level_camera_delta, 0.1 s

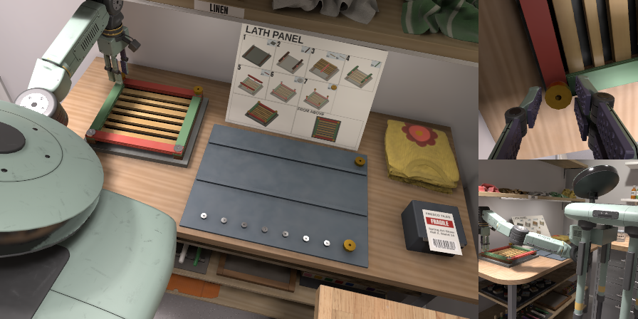R -308 802 975, 0 100 0, -41 0 -91, 37. Base. Camera 1682, 6 77 63, 100 -8 0

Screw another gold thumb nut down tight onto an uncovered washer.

R500500500500444500500 B500500500
